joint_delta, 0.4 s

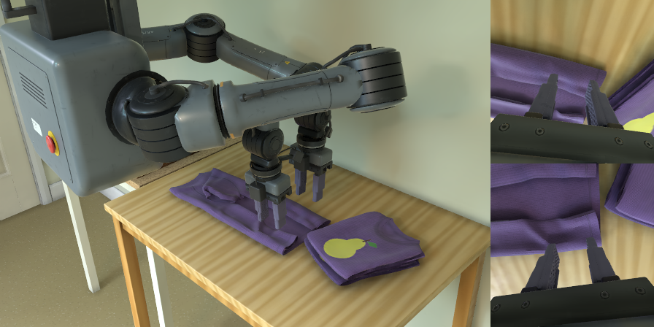R joints 101 35 -119 136 -67 -14 -5, 319 -156 73, 8 1 -100, 19 -98 0, 41. L joints 92 -16 -110 61 -73 15 -1, 461 -129 72, -5 -1 -100, 18 -98 0, 41. Torso joints 527. Base. Camera -321 -971 777, 51 72 -47, 80 -60 -5

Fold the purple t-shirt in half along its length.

B506501449
